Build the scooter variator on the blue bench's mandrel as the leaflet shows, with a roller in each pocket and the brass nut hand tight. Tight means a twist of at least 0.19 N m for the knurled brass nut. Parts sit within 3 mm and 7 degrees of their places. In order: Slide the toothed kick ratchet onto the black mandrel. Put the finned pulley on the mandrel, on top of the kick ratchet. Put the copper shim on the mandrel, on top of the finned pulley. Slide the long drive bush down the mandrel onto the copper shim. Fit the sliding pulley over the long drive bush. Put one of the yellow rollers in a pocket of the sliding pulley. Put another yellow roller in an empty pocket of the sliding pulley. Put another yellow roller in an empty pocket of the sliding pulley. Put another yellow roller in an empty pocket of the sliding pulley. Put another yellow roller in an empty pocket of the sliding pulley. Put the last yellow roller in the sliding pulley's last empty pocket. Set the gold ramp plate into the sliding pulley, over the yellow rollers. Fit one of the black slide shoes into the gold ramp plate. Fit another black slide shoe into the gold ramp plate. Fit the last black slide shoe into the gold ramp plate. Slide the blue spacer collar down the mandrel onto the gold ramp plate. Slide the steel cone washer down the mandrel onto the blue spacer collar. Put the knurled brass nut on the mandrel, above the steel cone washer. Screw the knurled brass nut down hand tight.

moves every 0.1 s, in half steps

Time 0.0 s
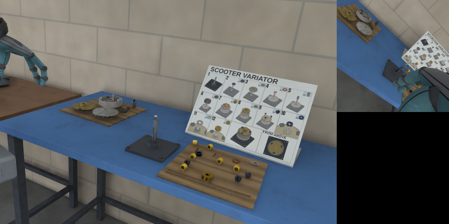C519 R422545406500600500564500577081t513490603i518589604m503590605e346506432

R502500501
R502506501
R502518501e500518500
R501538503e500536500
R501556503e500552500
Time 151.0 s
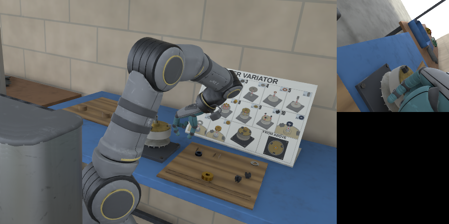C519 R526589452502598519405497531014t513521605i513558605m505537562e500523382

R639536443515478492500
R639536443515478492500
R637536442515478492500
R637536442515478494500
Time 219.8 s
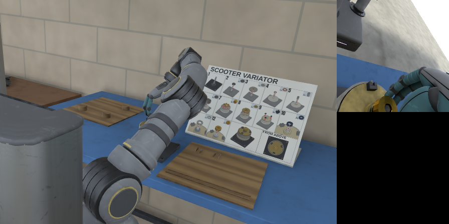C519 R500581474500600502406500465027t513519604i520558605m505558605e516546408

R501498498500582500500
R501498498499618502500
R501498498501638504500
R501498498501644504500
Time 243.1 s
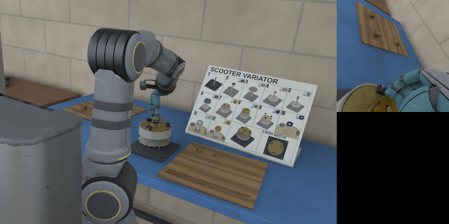C519 R499581473500600500469501595036t513516605i521564606m505564606e482520377

R506502502501360503500t499499500i499500500m500500499
R506504500502360501500t499500500i499499500
R506504500500362500500m501499500
R504504501500362500500
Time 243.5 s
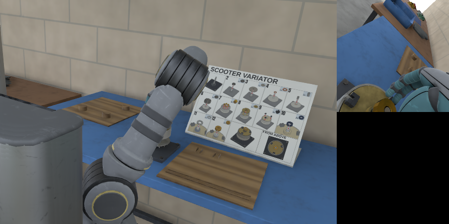C519 R500581473501600501413500550036t513515605i520564606m505564605e512529383

R504504501498362499500
R504504501498360499500
R502504501498368499500
R502504501497402501500
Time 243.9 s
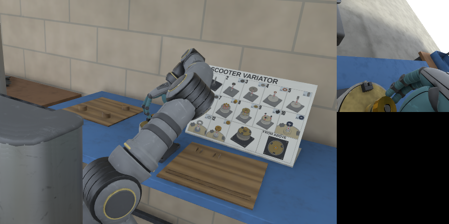C519 R500582474500600501402501481036t513515605i520564606m506563605e519543402

R500502500497442501500
hold
hold
hold
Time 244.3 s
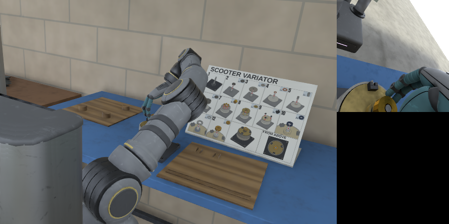C519 R500582474500600500407500464036t513515605i520564606m506563605e517548409

R501498498
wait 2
Rt500503500i500495500m500497500
Rt500506500i500493500m500495500
Ri500493500m500495500
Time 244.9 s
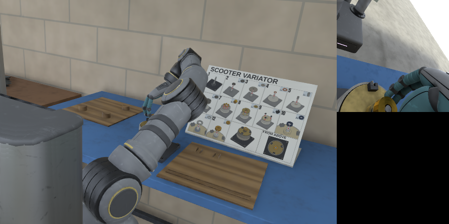C519 R500582474500600500406500465031t513517605i520560606m506561605e517548409

Rt500500499i500492500m500495500
Rt500504499i500496499m500499499
Rt501511498i499494498m499496499
Rt502518496i499492497m499494498
Rt501514497i499493498m500495498
R500498500500506500500
R500498500500540500500
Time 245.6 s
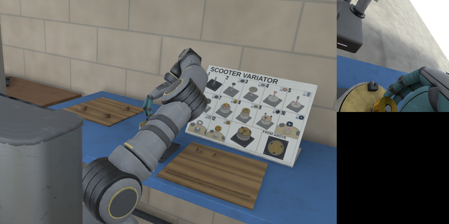C519 R500582474500600500406500465027t513518604i521558606m505559605e517548409

R500498500500582500500
R500498500500618500500
R501498498500636500500t502514497i498492498
R501498498502644501500t502516496i498491497m499494498
